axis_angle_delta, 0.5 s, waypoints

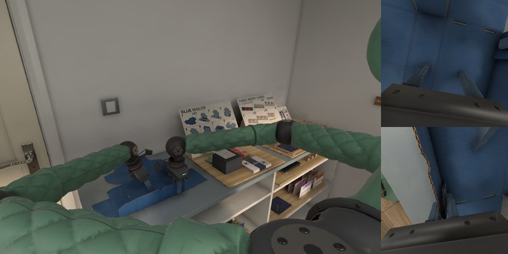R 728 147 29, 1 0 -100, 99 17 1, 13. L 836 259 17, 6 -34 -94, -98 -17 0, 75. Base. Camera 5 413 604, 85 -39 -34, -42 -91 -1

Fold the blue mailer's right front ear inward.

right position: 0.1 0.2 2.7; rotation: 0.34 0.94 0.02 0.2; gripper: 2.7
left position: 0.0 0.0 -1.3; rotation: 0.92 0.07 0.40 0.3
